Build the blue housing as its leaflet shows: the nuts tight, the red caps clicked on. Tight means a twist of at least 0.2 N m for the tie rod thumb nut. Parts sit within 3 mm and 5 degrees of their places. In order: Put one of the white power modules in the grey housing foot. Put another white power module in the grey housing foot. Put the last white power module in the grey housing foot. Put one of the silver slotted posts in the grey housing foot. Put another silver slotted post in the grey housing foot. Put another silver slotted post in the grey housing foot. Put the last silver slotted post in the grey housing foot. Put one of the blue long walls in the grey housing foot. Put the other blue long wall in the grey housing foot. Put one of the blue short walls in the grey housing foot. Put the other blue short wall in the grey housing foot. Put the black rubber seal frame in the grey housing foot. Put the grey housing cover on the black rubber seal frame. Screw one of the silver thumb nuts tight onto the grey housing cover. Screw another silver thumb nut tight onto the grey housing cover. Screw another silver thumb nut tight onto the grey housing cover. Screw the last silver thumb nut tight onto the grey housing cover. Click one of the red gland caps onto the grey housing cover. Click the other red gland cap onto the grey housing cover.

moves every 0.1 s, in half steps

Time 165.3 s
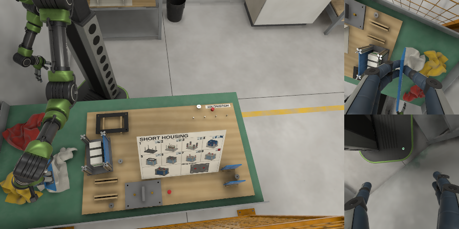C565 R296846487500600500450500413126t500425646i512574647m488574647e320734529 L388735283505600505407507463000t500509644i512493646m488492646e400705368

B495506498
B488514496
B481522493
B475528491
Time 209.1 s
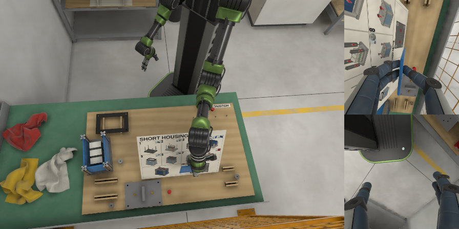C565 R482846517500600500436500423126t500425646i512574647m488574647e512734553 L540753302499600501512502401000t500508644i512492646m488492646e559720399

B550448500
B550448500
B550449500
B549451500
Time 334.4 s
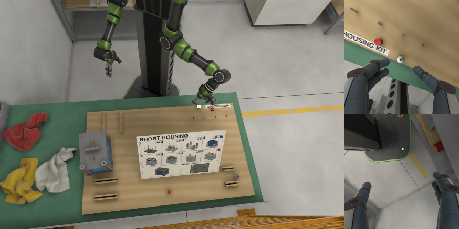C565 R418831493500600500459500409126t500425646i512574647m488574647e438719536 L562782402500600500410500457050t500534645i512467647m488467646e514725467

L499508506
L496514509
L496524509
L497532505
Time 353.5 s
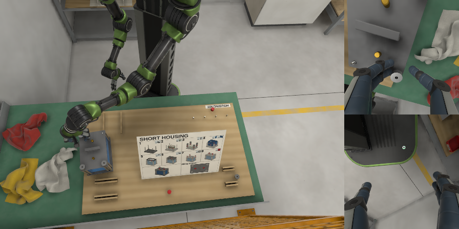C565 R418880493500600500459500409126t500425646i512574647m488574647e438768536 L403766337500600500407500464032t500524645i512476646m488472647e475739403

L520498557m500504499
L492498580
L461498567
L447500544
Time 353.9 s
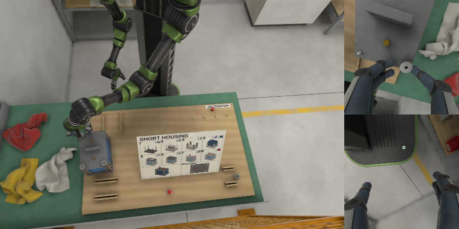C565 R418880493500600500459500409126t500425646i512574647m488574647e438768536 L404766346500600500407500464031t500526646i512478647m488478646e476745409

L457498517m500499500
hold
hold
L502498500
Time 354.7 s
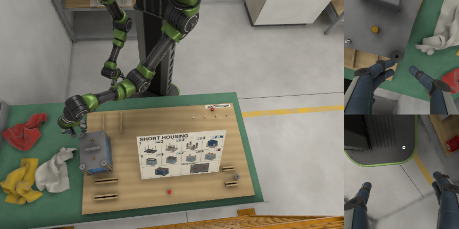C565 R418880493500600500459500409126t500425646i512574647m488574647e438768536 L399766348500600500407500464030t500524645i512477647m488477646e473743409

L532498429
L533500424i500506499
L538500460i500507498
L540500505i500502499m500506499
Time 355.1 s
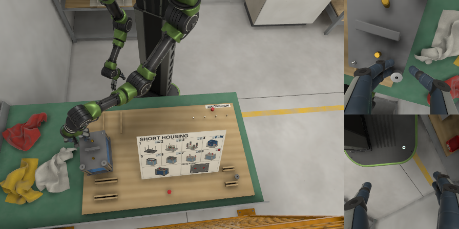C565 R418880493500600500459500409126t500425646i512574647m488574647e438768536 L404766336500600500407500464031t500524645i512477647m488474647e475739403

L520498557m500504500
L493496582m500501500
L461496569
L448500539
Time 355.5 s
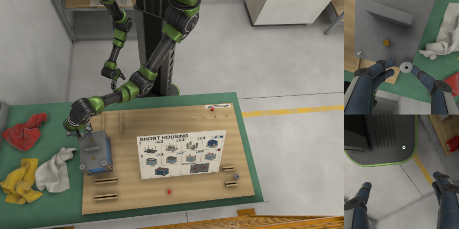C565 R418880493500600500459500409126t500425646i512574647m488574647e438768536 L404766346500600499407500464031t500526646i512478646m488478646e476746409

L467498489
L497500453
L522500429
L533500424i500505500
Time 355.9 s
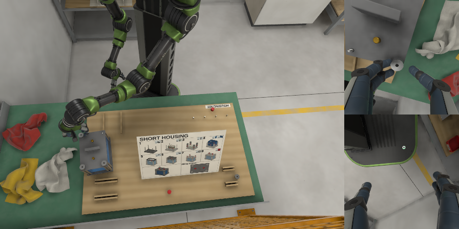C565 R418880493500600500459500409126t500425646i512574647m488574647e438768536 L401766342501600500407500464032t500524645i512472647m488477646e474741406

L540498460i500507499
L540498505i500502500m500506499
L519498555
L492498580
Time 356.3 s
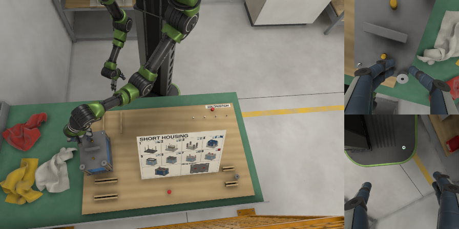C565 R418880493500600500459500409126t500425646i512574647m488574647e438768536 L407766339500600500407500464029t500524645i512478646m488477647e477743406

L461498569
L448500539
L469498489
L499500453
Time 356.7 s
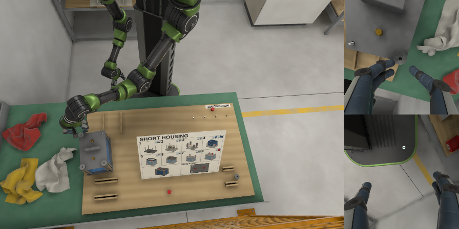C565 R418880493500600500459500409126t500425646i512574647m488574647e438768536 L400766347500600499407500464029t500524645i512478647m488478647e473743409

L524500428
L533500424
L538498460i500506499
L540498505i500502500
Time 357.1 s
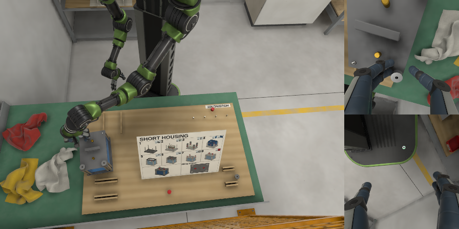C565 R418880493500600500459500409126t500425646i512574647m488574647e438768536 L404766336500600500407500464031t500524645i512477647m488475647e475739403

L520498557
L493498582
L461498569
L448500539
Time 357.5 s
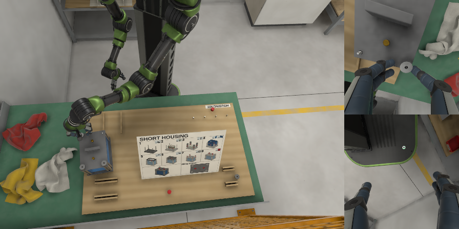C565 R418880493500600500459500409126t500425646i512574647m488574647e438768536 L405766345500600499407499464033t500528646i512478647m488477647e476746410

L469498489
L497498451
L522498429
L533498424i500505499
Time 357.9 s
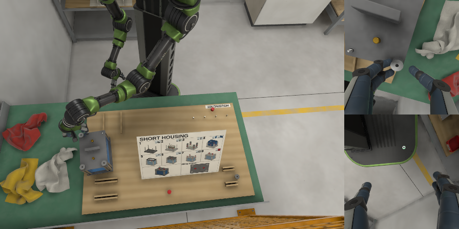C565 R418880493500600500459500409126t500425646i512574647m488574647e438768536 L401766342501600500407500464032t500524645i512472648m488477647e474741406

L540498460i500507498
L540500505i500502499
L519500555
L493498582
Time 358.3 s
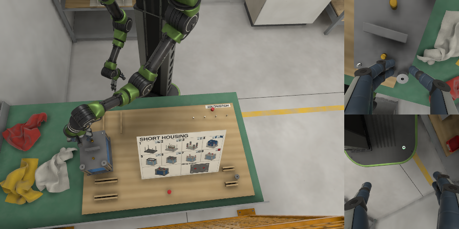C565 R418880493500600500459500409126t500425646i512574647m488574647e438768536 L407766339500600500407500464029t500524645i512478646m488477647e477743406

L461496569
L448500539
L469498489
L499500451
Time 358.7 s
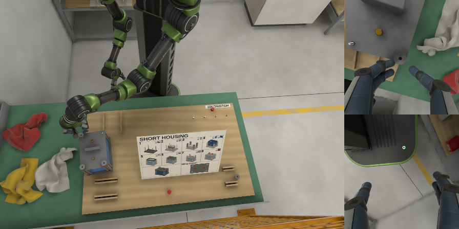C565 R418880493500600500459500409126t500425646i512574647m488574647e438768536 L400766347500600499407500464029t500524645i512478646m488478647e473743409

L524498428
L533498424
L538498460i500506499
L540500505i500502500m500506499
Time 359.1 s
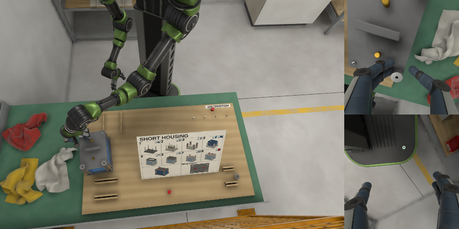C565 R418880493500600500459500409126t500425646i512574647m488574647e438768536 L404766336500600500407500464031t500524645i512477646m488475647e475739403

L520498557
L493498582m500501500
L461496569
L447500544
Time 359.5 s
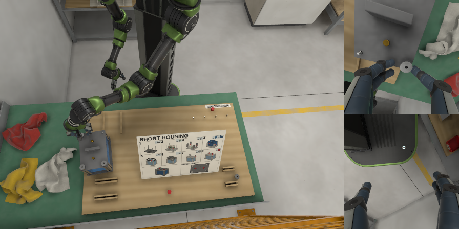C565 R418880493500600500459500409126t500425646i512574647m488574647e438768536 L404766347500600500407500464031t500526646i512478647m488478647e476746410

L456498515
hold
hold
hold
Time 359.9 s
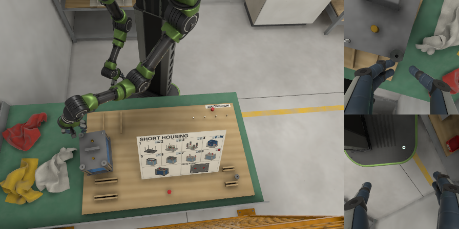C565 R418880493500600500459500409126t500425646i512574647m488574647e438768536 L398766348500600500407500464029t500524645i512478647m488478647e473743410

hold
L513498476
L523498449
L532498427
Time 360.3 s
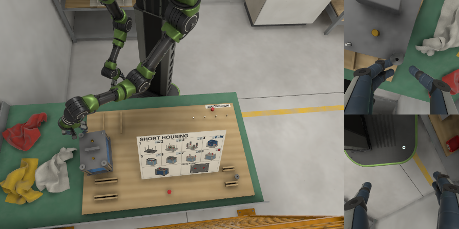C565 R418880493500600500459500409126t500425646i512574647m488574647e438768536 L399766347500600500407500464030t500524645i512475647m488478647e473742408

L533498424
L540498460i500506498
L540500505i500502499
L519498555
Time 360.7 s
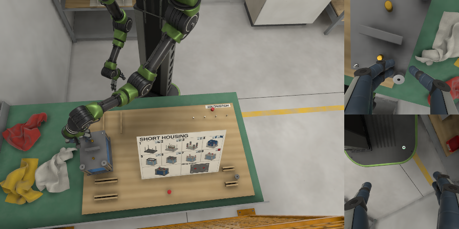C565 R418880493500600500459500409126t500425646i512574647m488574647e438768536 L406766337500600500407500464029t500524645i512478646m488477647e476741404

L491498582
L461498569
L448500539
L469498489
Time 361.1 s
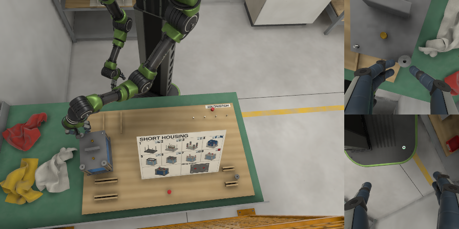C565 R418880493500600500459500409126t500425646i512574647m488574647e438768536 L402766348500600499407500464030t500524645i512478646m488477647e475745410

L497498451
L522500429i500500501
L533498424i500505500
L540498460i500507499
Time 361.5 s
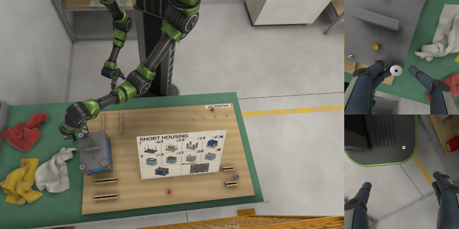C565 R418880493500600500459500409126t500425646i512574647m488574647e438768536 L402766339500600500407501464033t500524645i512476647m488471648e474740405

L544498502i500502499
L521500555m500504499
L493498582i500499500m500501500
L461496569
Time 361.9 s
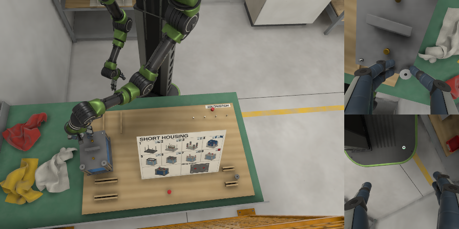C565 R418880493500600500459500409126t500425646i512574647m488574647e438768536 L406766342500600499407499464033t500528646i512478646m488478647e477745408

L446500542
L467498489
L497500453
L522500429
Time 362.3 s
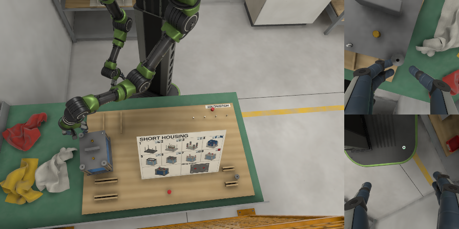C565 R418880493500600500459500409126t500425646i512574647m488574647e438768536 L400766346500600500407500464032t500524645i512473647m488477647e473742408

L533498424i500505499
L540498460i500507499
L542498502i500503499m500507498
L519498555i500501500
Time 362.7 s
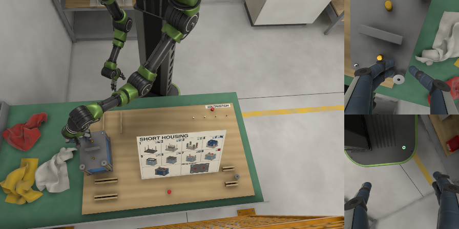C565 R418880493500600500459500409126t500425646i512574647m488574647e438768536 L406766337500600500407500464029t500524645i512478646m488477647e476741404

L493498582i500499500m500501500
L461498569
L448500541
L467498489
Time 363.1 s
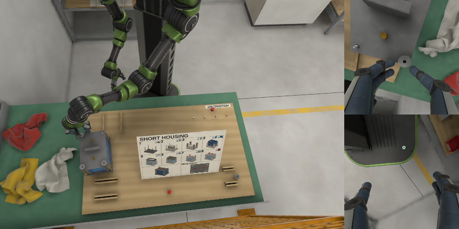C565 R418880493500600500459500409126t500425646i512574647m488574647e438768536 L403766347500600500407500464030t500525646i512478646m488477647e475745410

L497498453
L522500429
L533498424i500505499
L540498460i500507499
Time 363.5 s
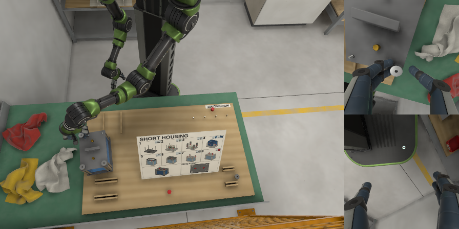C565 R418880493500600500459500409126t500425646i512574647m488574647e438768536 L402766339500600500407500464034t500524645i512475647m488471648e474740405

L542498502i500503500m500507498
L521498555i500501500
L493498582
L461498569
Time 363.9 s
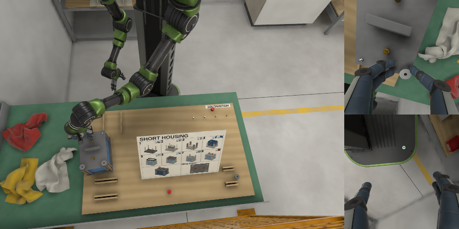C565 R418880493500600500459500409126t500425646i512574647m488574647e438768536 L406766343499600499407499464033t500528646i512478647m488478646e477745408

L446500542
L467498489
L497498453
L524500428
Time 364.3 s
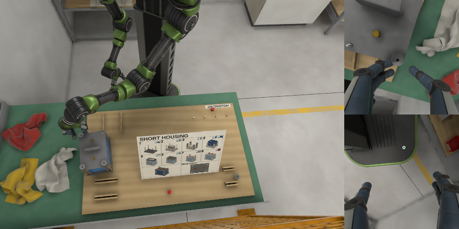C565 R418880493500600500459500409126t500425646i512574647m488574647e438768536 L400766346500600500407500464032t500524645i512473648m488478646e473742408

L533498424
L540498460i500506498
L541498500i500502499
L523498538
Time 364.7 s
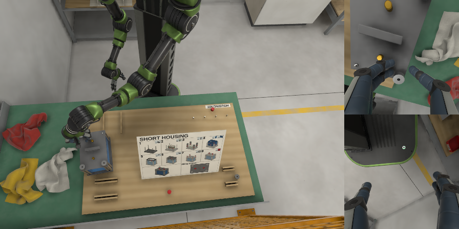C565 R418880493500600500459500409126t500425646i512574647m488574647e438768536 L406766337500600500407500464029t500524645i512478646m488477646e476741404

L501498547m500501500
L483496533
L477500514i500499501
L484500502
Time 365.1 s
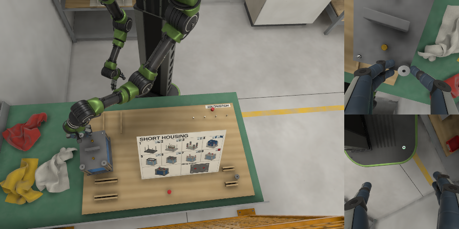C565 R418880493500600500459500409126t500425646i512574647m488574647e438768536 L404766343500600500407500464030t500525646i512478646m488478646e476744407

Lt500498500
L500498500
hold
hold
Lt500495500i500506500m500504500
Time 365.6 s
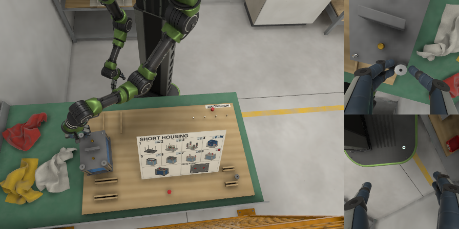C565 R418880493500600500459500409126t500425646i512574647m488574647e438768536 L403766342500600500407500464029t500523646i512477647m488478646e475743407

hold
Lt500495500i500506500m500504500
Lt500495500i500506500m500504500
Lt500500499i500501500m500504501
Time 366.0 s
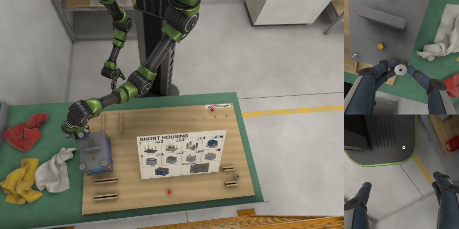C565 R418880493500600500459500409126t500425646i512574647m488574647e438768536 L403766342500600500407500464019t500519646i512482647m488482646e475743407

Lt500500499i500501499m500504500
Lt500493498i500506498m500503499
Lt500482494i500514495m500510496
Lt500475489i500519492m500516493
Li500519492m500516493
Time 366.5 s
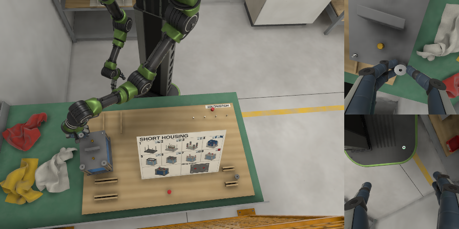C565 R418880493500600500459500409126t500425646i512574647m488574647e438768536 L403766342500600500407500464015t500516645i512484647m488484646e475743407

L502498501500514500500t500476488i500520491m500518492
L503496503500536500500t500475487i500522491m500519491
L503496503500558500500
L503496503500570500500m500518492
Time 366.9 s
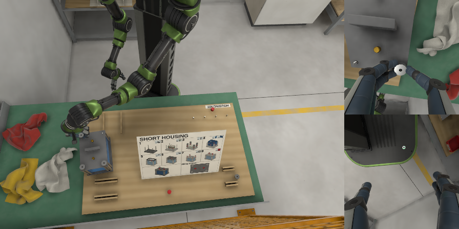C565 R418880493500600500459500409126t500425646i512574647m488574647e438768536 L403766343501600500401501486014t500516644i512484646m488485645e475741405

L502496501500574502500
L502496501500574502500
L502496501500562502500
hold
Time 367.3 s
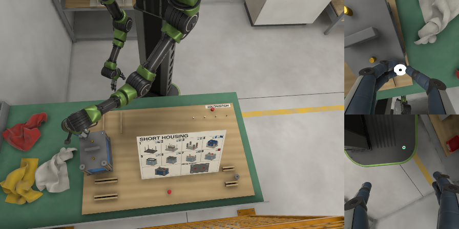C565 R418880493500600500459500409126t500425646i512574647m488574647e438768536 L403766343500600500403500525013t500515644i512484647m488486645e474737401

hold
hold
hold
L504496501500532500500
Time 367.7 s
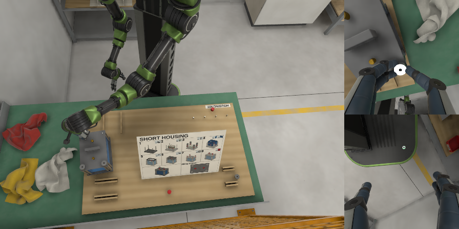C565 R418880493500600500459500409126t500425646i512574647m488574647e438768536 L403766343500600500404500529013t500515644i512484647m488486645e474736401

L504496501500556500500
L504496501500554500500
hold
L502496500500512502500
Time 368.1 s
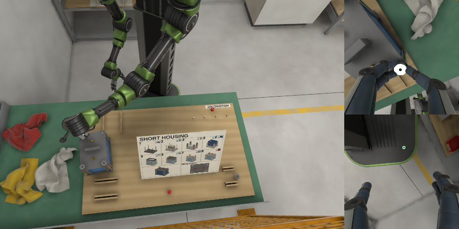C565 R418880493500600500459500409126t500425646i512574647m488574647e438768536 L403766343500600500414500552013t500515644i512484647m488486645e473732398

hold
hold
L502498501500500500500
hold
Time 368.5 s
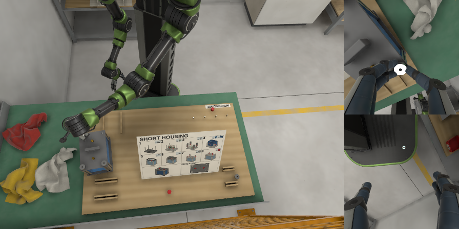C565 R418880493500600500459500409126t500425646i512574647m488574647e438768536 L403766343500600500415500552013t500515644i512484647m488486645e473732398

hold
Lt500477489i500523490m500516493
L502498501500500500500
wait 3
Lt500478489i500522490
Lt500489496i500511496m500508497
Lt500501500i500500501m500499500
Lt500502500i500499500m500498500
Lt500502500i500498500m500497500
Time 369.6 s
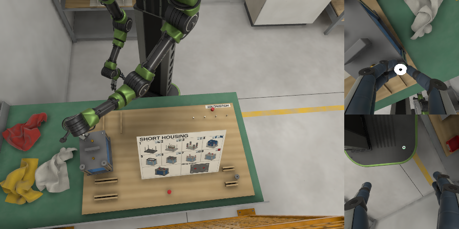C565 R418880493500600500459500409126t500425646i512574647m488574647e438768536 L403766343500600500414500551018t500518645i512482647m488484646e473732398

Lt500503500i500497500m500497500
Lt500509500i500490499m500491500
Lt500516500i500482499m500482500
Lt500513500m500485500
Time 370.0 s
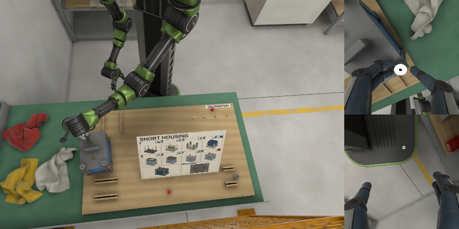C565 R418880493500600500459500409126t500425646i512574647m488574647e438768536 L403766343500600500414500552041t500530645i512470646m488472646e473732398

Lt500507501i500492500m500491501
Li500499500
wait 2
Li500501500m500501500
Lt500501500
L507478502
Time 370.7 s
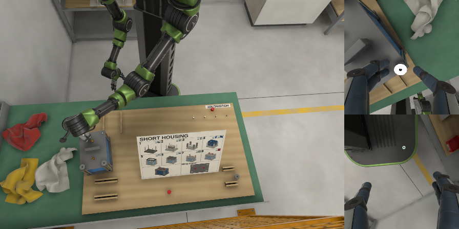C565 R418880493500600500459500409126t500425646i512574647m488574647e438768536 L403766343500600500414500552050t500534646i512467646m488467647e473732398

L513446503
L543432508500492500500
L582446517500478500500
L616476528500468500500
